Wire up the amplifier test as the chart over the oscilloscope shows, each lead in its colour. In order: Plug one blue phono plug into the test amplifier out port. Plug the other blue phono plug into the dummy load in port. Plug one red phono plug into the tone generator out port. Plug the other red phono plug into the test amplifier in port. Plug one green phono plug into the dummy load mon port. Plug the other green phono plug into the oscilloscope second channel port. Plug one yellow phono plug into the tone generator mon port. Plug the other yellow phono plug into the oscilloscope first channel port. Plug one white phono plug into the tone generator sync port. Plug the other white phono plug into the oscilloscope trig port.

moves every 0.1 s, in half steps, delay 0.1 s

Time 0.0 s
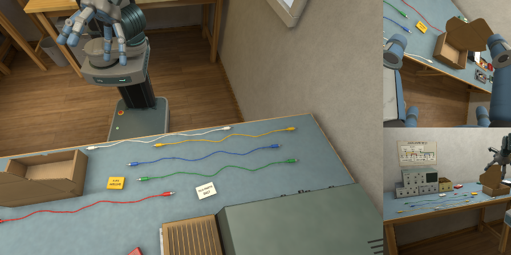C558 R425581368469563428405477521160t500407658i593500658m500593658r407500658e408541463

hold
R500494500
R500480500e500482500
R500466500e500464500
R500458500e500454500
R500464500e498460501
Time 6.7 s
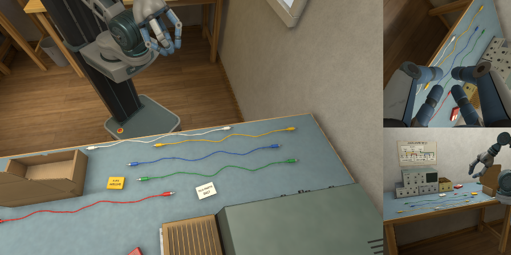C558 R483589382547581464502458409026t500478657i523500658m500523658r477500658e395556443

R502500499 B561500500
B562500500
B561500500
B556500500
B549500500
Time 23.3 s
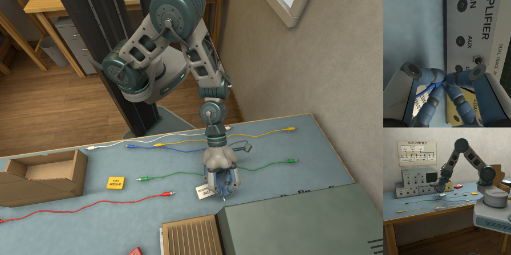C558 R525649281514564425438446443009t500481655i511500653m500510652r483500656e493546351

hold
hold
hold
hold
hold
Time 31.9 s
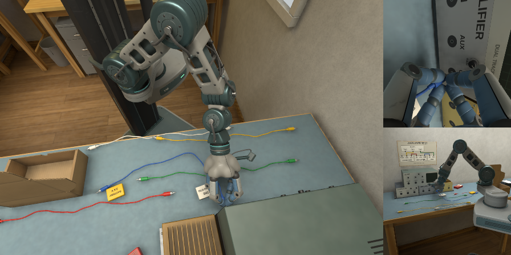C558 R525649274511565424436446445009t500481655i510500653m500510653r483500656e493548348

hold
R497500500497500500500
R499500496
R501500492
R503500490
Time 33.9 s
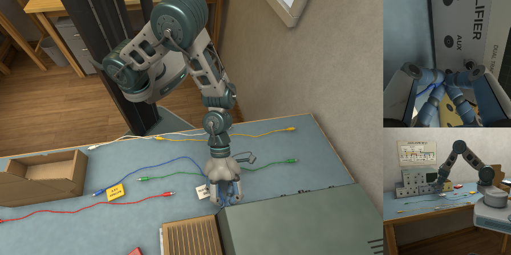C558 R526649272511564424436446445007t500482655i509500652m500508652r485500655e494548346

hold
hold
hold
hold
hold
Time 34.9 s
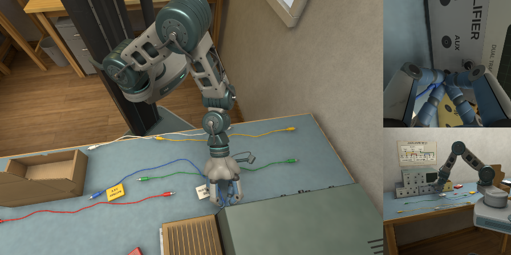C558 R526649272512558419435443450007t500482655i509500652m500508652r485500655e497551347

R498500494489502498500t500523486i474500480m500474480r534500475
R500500490506500501500i473500479m500474479r534500474
R500498487508500501500t500523486m500473479
R502500483506500501500
R503502480
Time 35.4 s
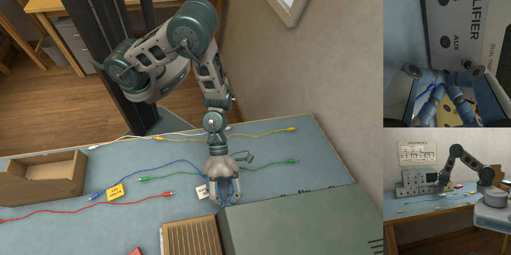C558 R526649272512552416435440453006t500483654i509500652m500508652r486500654e500554348

R503502478
R503502475
R504502472
R504502469
R505502466
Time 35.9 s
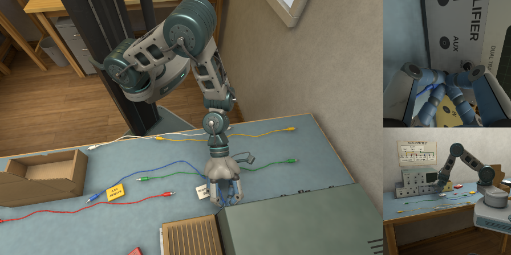C558 R526649271512554417435441452005t500483654i509500652m500508651r486500654e499553347

R503504470
R503504470
hold
hold
hold
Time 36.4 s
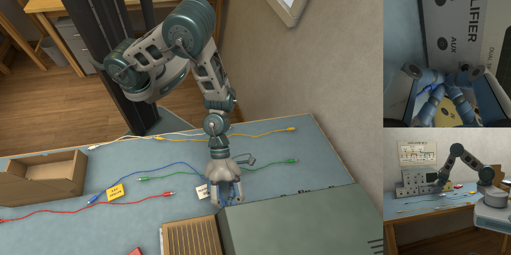C558 R526649269512555417436441452005t500484654i508500651m500508651r486500654e499554346

hold
hold
hold
hold
hold
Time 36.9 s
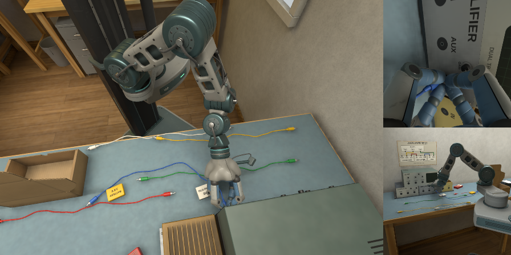C558 R526649269512554417436441452005t500484654i508500651m500508651r486500654e499554346

hold
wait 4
R501504469
R503504468
R503504465
hold
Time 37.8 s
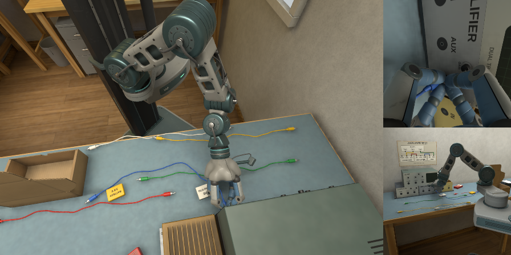C558 R526649269512554417436441452005t500484654i508500651m500508651r486500654e499554346

R503504465
hold
hold
hold
R504504462
hold
R504504459
R504504456
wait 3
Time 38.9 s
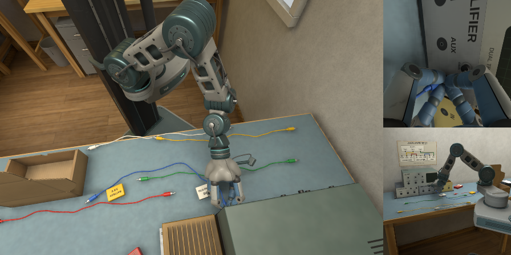C558 R527649269512555417436441452005t500484654i508500650m500508651r486500654e499554346

R500502477i475500481m500475481r532500475
R498504497t500515492i484500489m500484489r524500484
R495506506502500499500t500502499i502500501m500502501r505500497
R494508515506498501500t500492503i516500506m500516506r490500502
R491510524511498504500t500491503i516500506m500517506r487500503
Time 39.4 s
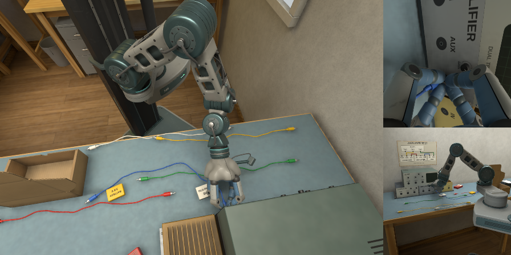C558 R526649269513554417435441452007t500483654i509500651m500509651r486500654e499553347

R493514533514496505500t500493503i506500505m500505505r492500503
R496510528512496503500i501500503m500501503r495500503
R499504518508496501500t500499500r498500501
R500502510i496500500m500496500
R500502503i495500500m500495500
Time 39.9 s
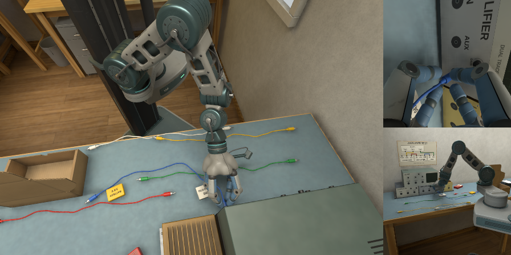C558 R525651276514561422438444445025t500475657i520500657m500519658r476500658e496550348

Ri495500500m500495500
R500500497i495500500m500495500
R499500496i495500500m500495500
Ri495500500m500495500
Ri498500500m500495500
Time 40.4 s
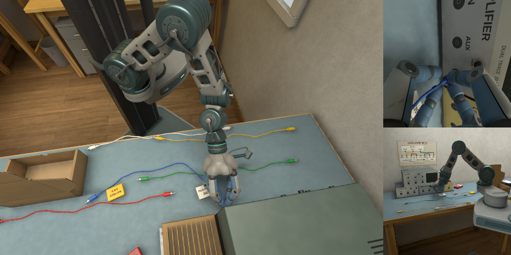C558 R525651276514561422438444445019t500474657i513500658m500512658r475500658e496549348

R500500497i498500499m500498499r502500499
R501500494t500505498i492500495m500492495r509500497
R501500492i491500495m500492495
R502500489t500503501i499500500m500499500r503500501
R502500486t500501502i501500501m500501501r501500502
R502500486t500501502r496500502
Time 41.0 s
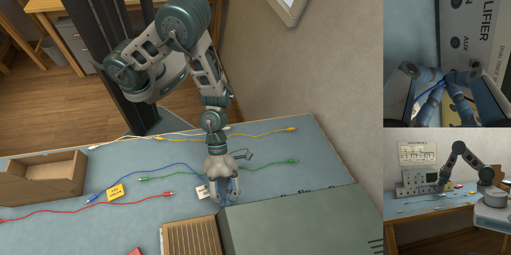C558 R526651274514561422438444445012t500479656i511500657m500510657r482500656e495549347

R503500488t500504498i491500496m500490495r507500497
R503500490t500515492i476500485m500475484r523500487
R501500492t500519488i469500478m500469477r531500480
R501500492t500520488i467500475m500467475r532500479
R502500489t500522487i464500472m500464471r534500476
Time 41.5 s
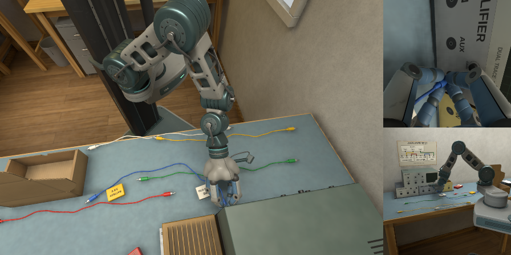C558 R526650272514561422438444445009t500481656i510500657m500509657r483500656e495550346

R503500488500502500500t500524485i462500468m500462467r537500472
R502500486
hold
R502500486
hold
hold
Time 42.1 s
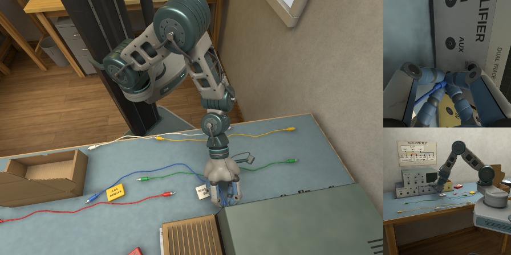C558 R526650272513562423438444445008t500481655i509500656m500508656r484500656e495550346

R503502488
R503504488
R503506485
R505506484
R505504484
R504504482
R504504479
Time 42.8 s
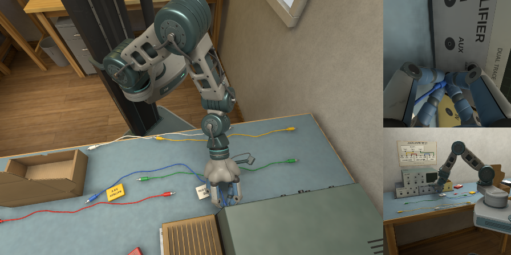C558 R526651271513562422438444445008t500481655i509500656m500508656r484500656e495550345

R505504476
R506504475
hold
R506504475
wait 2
R503504488
R500504497t500518490i470500478m500470478r529500481
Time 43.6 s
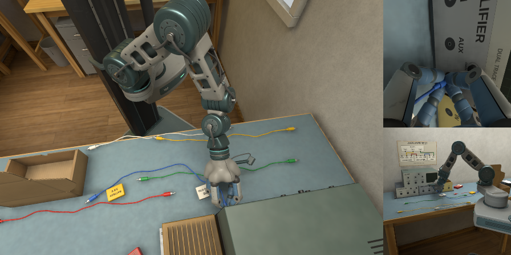C558 R526651271513562423438444445008t500481655i509500656m500508656r484500656e495550345

R502504499t500507497i489500494m500489494r510500495
Rt500499500i501500500m500501500r499500500
Rt500497500i503500500m500503500r497500500
hold
hold
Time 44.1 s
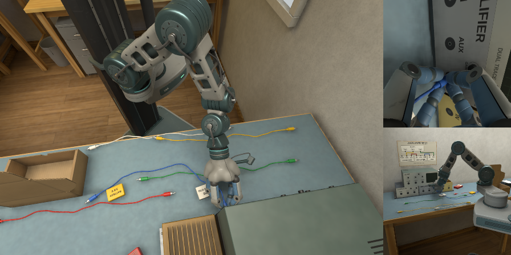C558 R526651271513561422438444445013t500478656i511500657m500511657r481500656e496550345

hold
R500496503
R498488511
R495474524
R490464533
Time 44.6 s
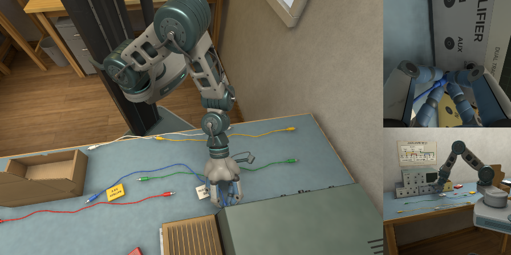C558 R526649272513562422437444445016t500477656i513500656m500512657r480500656e495549346

R484458538i504500500m500504500
R474456538t500502501i508500501m500509501r499500501e457464533
R462456536500506500500t500501501m500509500
R451462532500514500500i506500500r498500501
R447470526501520502500i503500500m500504500
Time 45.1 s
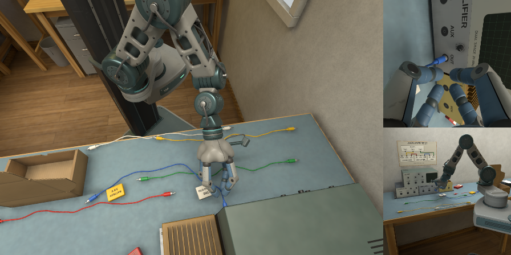C558 R519638282512561422436445447022t500478657i520500657m500519657r479500657e486540354

R440476521501526502500t500499501
R433480514500534500500
R426486509500538500500
R422492504501540502500
R420496501501540502500
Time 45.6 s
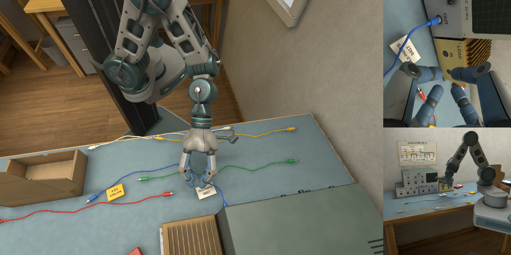C558 R501633286491562422424445465026t500477658i522500657m500522657r478500657e481535359

R420498498501540502500
R421500495500540500500
R421500495500540500500
R419500496503540500500
R419502496503540500500
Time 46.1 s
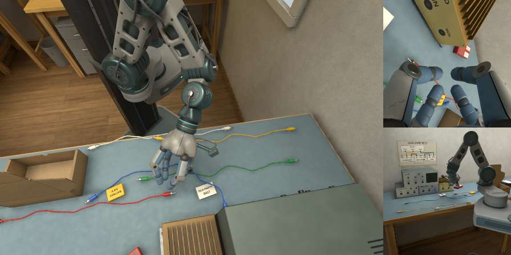C558 R480632286464563431417445493026t500477658i522500657m500522657r478500657e479535356

R419506496500540500500
R421508495500540500500
R422508494500540500500
R420510494500538500500
R420512494502538499500
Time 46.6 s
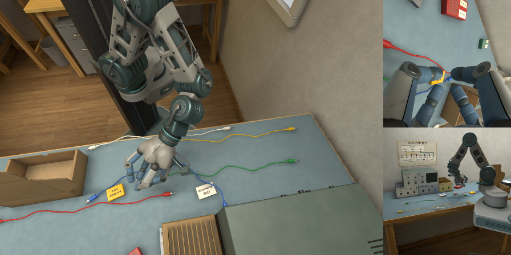C558 R458634286442563448419446523026t500477658i522500657m500522657r478500657e477537349

R421516495502538499500
R422518494500538500500e478524459
R428518495500536500500
R429518496500534500500
R435520497500528500500
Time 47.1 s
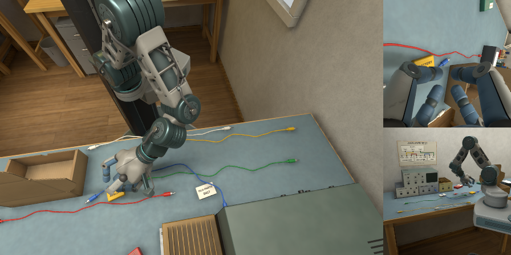C558 R437638285429564471431446548026t500477658i522500657m500522657r478500657e471541339

R439522496500520500500
R448518497500512500500
R456516498500508500500
R469512499
R479508499
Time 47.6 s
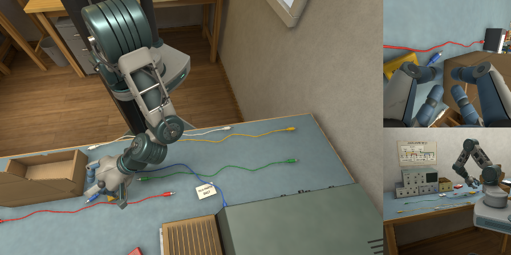C558 R423643285425564482439446558026t500477658i522500657m500522657r478500657e466545331

R490504500
hold
hold
hold
R496502498i501500501r499500501
R490506493
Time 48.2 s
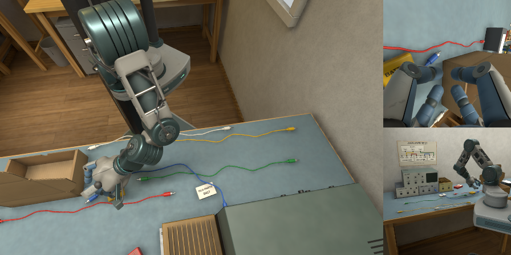C558 R421644284425564482439446558026t500477658i522500657m500522657r478500657e465546330

R485510487i501500500m500501500r499500500
R481512485
R479514483500502500500
R479516483
R481518485
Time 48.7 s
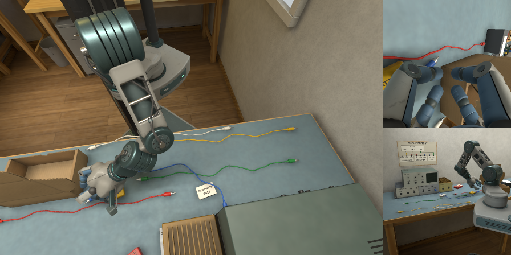C558 R417647281425564483440446558026t500477658i523500657m500523657r477500657e463548327

R485518487
R487520490
R491524492
R494526495
R495526496
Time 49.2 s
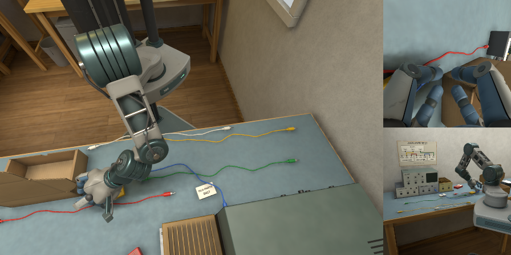C558 R413653278425564483440446558027t500477658i523500657m500523657r477500657e461553322

R496524498
R499522498
R502516499
R500510500
Rt500499500
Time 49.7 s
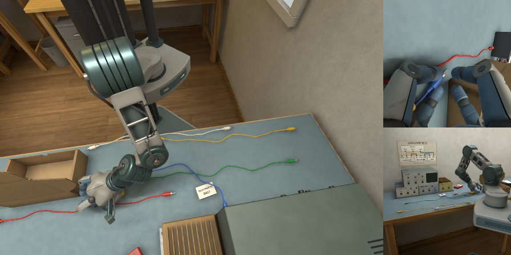C558 R413658277425564482440446559026t500478657i523500657m500523657r477500657e462557320

Rr499500501
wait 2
R503504500t500501500i496500499m500496499r503500499
R504504502t500504498i492500497m500493497r507500497
Rm500493497
R504504502t500504499
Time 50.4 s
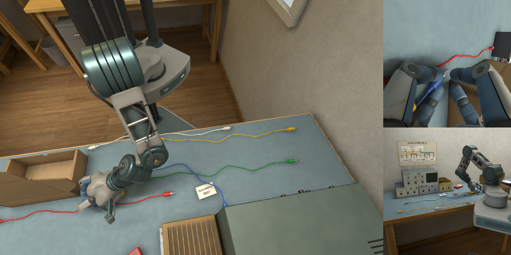C558 R413658277425564482440446559021t500479656i518500656m500519656r479500657e462557319

hold
Rt500503499
Rt500503499m500499500r506500498
Ri499500500
hold
Rt500504499m500499500
hold
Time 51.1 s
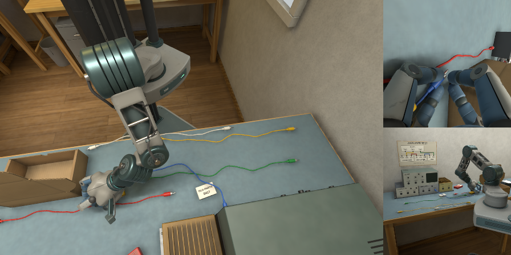C558 R413658277425564482440446559016t500480657i514500654m500515654r479500657e462557319

hold
R501502502
R501500502t500504498i499500500m500499500r507500497
hold
hold
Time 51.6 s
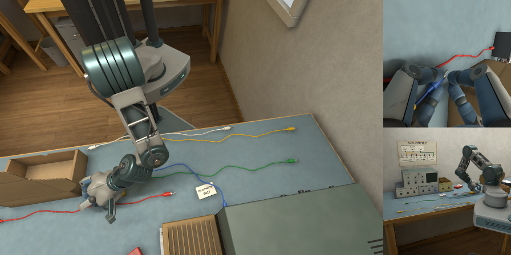C558 R413658277425564482440446558015t500480657i514500654m500515654r479500657e462557320

hold
R502500499t500503499i501500500m500501500r506500498
R500498497500500497500t500500499i504500501m500504501r503500499
R500498497503498488500t500497501i508500503m500508503r499500501
R496498498506492478500t500497501i509500503m500508503r498500501
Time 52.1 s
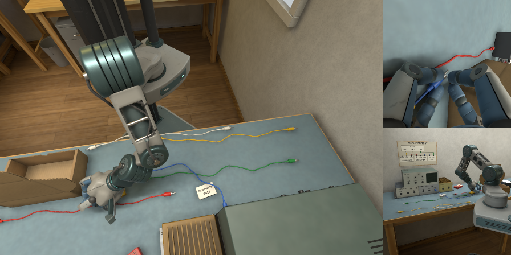C558 R413658277426565482439446558017t500480657i515500655m500516655r479500657e462557320

R494498499506486475500t500497501r497500501
R494500499507482477500
R497502500507478480500r498500500
R497502500506476485500
R497504500504482492500
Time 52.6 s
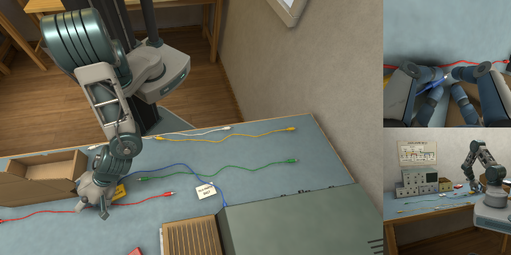C558 R413658277444579477421457544026t500478657i523500657m500522657r478500657e450548326

R500506500502488496500t500498501
R500506500r498500501
Rt500497501
hold
hold
R502504499500494500500t500496501r497500501
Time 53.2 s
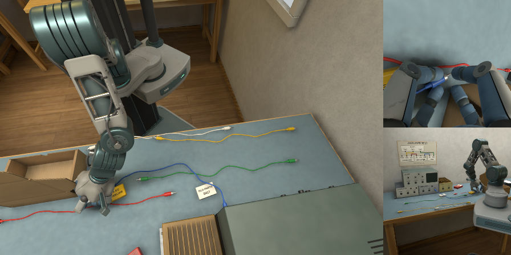C558 R413658277448581474417459538025t500478657i523500657m500523657r478500657e446545328

R504502499500488500500r497500502
R504504499t500496502
Rr497500502
R502506499
Rt500503499i493500498m500494498r505500498
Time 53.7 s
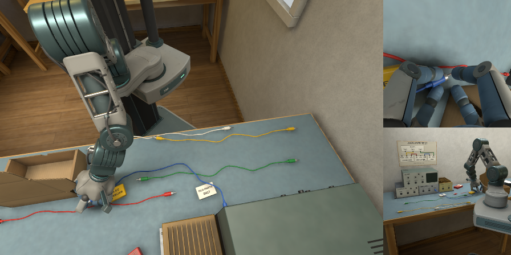C558 R413658277449581471415459533026t500478657i523500657m500523657r478500657e445545329

Rt500512494i479500490m500480490r520500490
Rt500520489i468500481m500469481r531500481
Rt500519489i473500482m500473482r530500481
Rt500513494i488500493m500488493r521500489
Rt500505498i497500498m500496498r509500495
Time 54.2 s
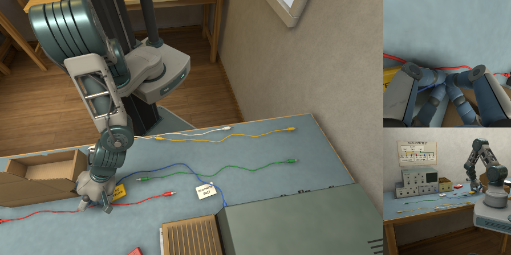C558 R413659277449581471415459533006t500484654i509500651m500509651r486500654e446545329

Rt500507497i494500497m500494497r512500494
Rt500510495i489500494m500489494r516500491
Rt500513493i485500491m500485491r520500488
Rt500515491i482500488m500482488r523500485
Rt500517490i480500486m500480486r525500483
Rt500518489i478500483m500478484r528500480
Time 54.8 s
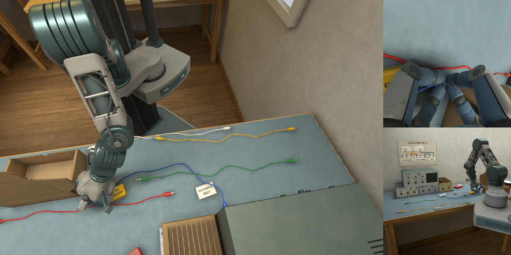C558 R413659277449581471415459533006t500484654i509500652m500509652r486500654e446545329

hold
R500500500i478500484
R502496499m500478484
R504490502t500516491i481500486m500481486r525500483
R508482507t500511494i488500492m500488492r518500489
R510478513500500503500t500505498i496500498m500496498r510500495
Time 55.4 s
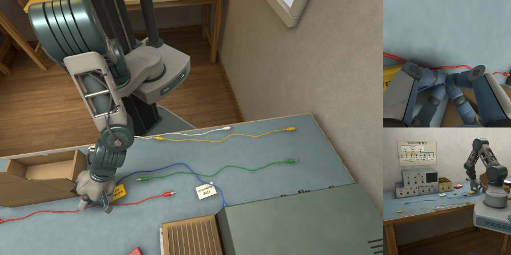C558 R414658277449581471415459533006t500484654i509500652m500509651r486500654e446544329

R510482520496504505500
R511486527496508508500t500506498i495500497m500495497
R505492536496510511500
R501496544494512512500e530508507
R500498550492514516500t500506497i495500497m500495497r509500495
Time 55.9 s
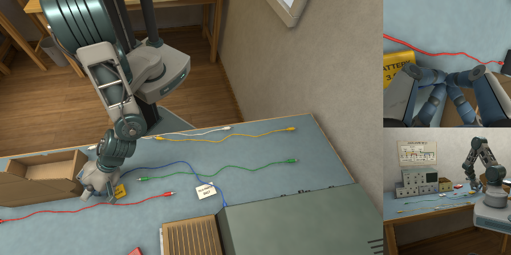C558 R416654284443577472420455539008t500483655i510500652m500510652r486500654e450542333

R497498552493516518500t500508496i493500496m500492496r512500493
R501502547495514516500t500510495i490500494m500490494r514500491
R497504542495512514500t500511494i488500492m500487492r517500490
R494506535496510511500t500513493i485500491m500485491r519500488
R492510529497508510500t500515492i483500489m500483489r522500486
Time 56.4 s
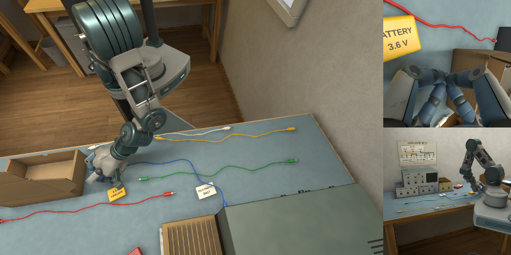C558 R415654296430567475432448551007t500483655i509500652m500510652r487500654e462545333

R490516520t500510495i490500494m500490494r515500491e510518500
R488518514t500504498i499500499m500498499r506500496e497516502
R488516507
R494512499i499500500m500499500r505500498
R499510498t500502499i501500500m500501500r503500498
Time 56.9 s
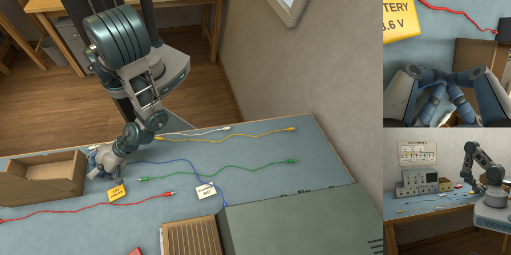C558 R412657300427564476435446553008t500483655i511500653m500511653r486500654e464550332

R498508501t500501500i501500501m500501501r502500499
Rt500499500i503500501m500503501r499500500
R500506500t500497501i507500503m500507503r495500502
Rt500495502i510500504m500510504r492500503
Rt500494503r491500504
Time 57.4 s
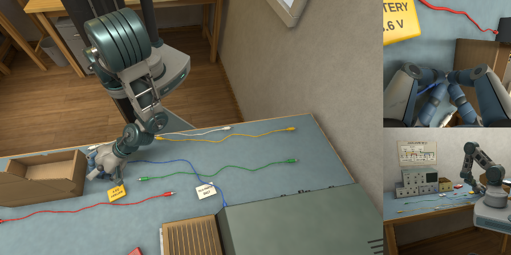C558 R412658300427564476435446553014t500482655i516500655m500516655r486500654e464551331

Rt500494503r490500504
Rt500495502r492500503
Rr494500502
Rt500496502
Rr494500502
R500502500500498500500t500496502
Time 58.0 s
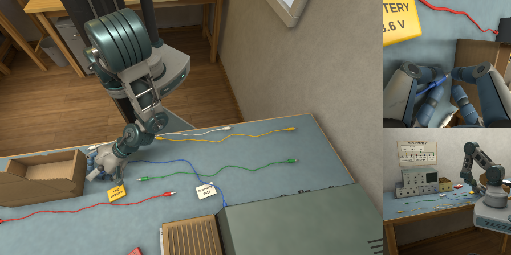C558 R412658300427564476435446553025t500479657i522500657m500522657r478500657e465551331

R499500498500494500500
R496500498502490499500t500495501r494500502e488496511
R496502498502490499500
R498504497500492500500e488504514
R498506497
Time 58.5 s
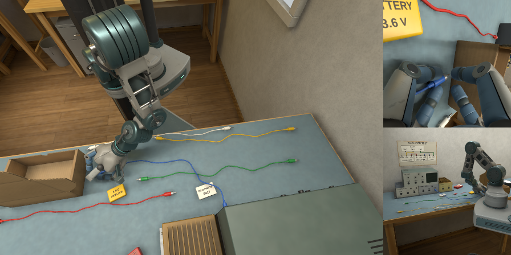C558 R411658300429564472432446549026t500477657i522500657m500522657r477500657e463550333

Rt500497501r496500502
Rt500502501i497500500m500497500r502500501
Rt500508497i487500494m500487494r512500495
Rt500517492i474500486m500474486r525500487
Rt500517490i473500484m500474484r527500484
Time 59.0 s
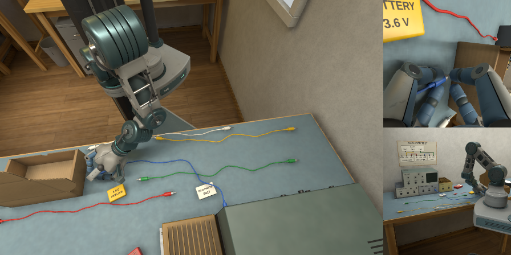C558 R411658299429564471431446548016t500480657i515500655m500516655r481500657e462551334

R500500500t500510495i490500495m500490495r516500491
Rt500503498i500500501m500500501r508500496
Rt500505498i497500499m500497499r511500495
Rt500506497i495500497m500495497r512500494
Rt500507497
